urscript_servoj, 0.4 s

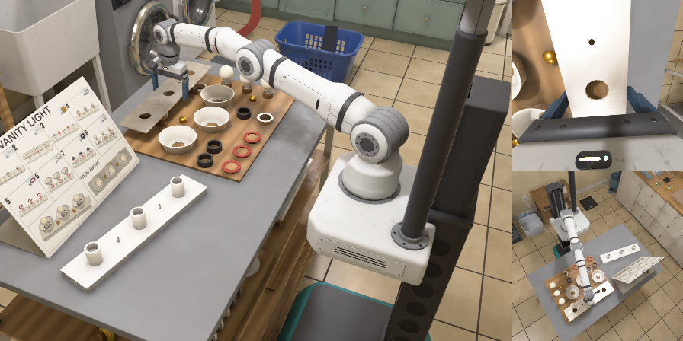R joints 17 76 25 1 76 -108, 807 -226 64, 6 0 -100, 100 1 6, 104. Torso joints 552. Base. Camera -62 1081 1015, 29 -71 -64, -92 -40 2
servoj([0.2983, 1.3254, 0.4418, 0.0156, 1.3181, -1.8811])
rq_move(14)
set_torso([0.552])
set_base([0.000, 0.000, 0.0000])

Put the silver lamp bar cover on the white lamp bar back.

servoj([0.2987, 1.2008, 0.5420, 0.0154, 1.3411, -1.8725])
rq_move(46)
set_base([0.000, 0.000, -0.0005])
